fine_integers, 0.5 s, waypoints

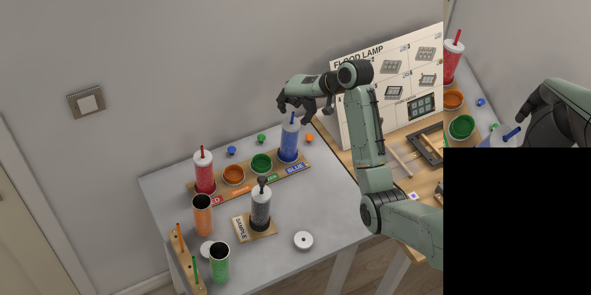R 719 110 210, 5 5 -100, 73 68 8, 29, tips 19 23 149, 19 91 150, 8 51 87, -13 48 79. Camera -217 495 1339, 60 -11 -79, -21 -98 -2
71905,11016,21001,12431,28522,1082,2919,1950,2284,14911,1938,9126,15011,827,5100,8719,-1332,4845,7916

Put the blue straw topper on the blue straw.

71905,11016,22801,12429,28463,1119,3070,1964,2272,14912,1938,9026,15011,748,5268,8908,-1331,4855,7949
